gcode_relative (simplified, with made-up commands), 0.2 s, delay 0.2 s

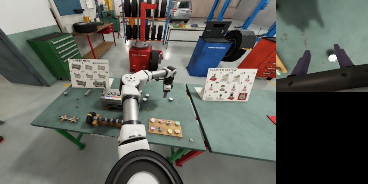R 850 -137 906, 0 0 -100, 100 1 0, 57. Base. Camera 251 12 1477, 71 10 -69, 14 -99 0

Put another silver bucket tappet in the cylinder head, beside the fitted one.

G91 G1 X5.7 Y-22.1 Z-13.9
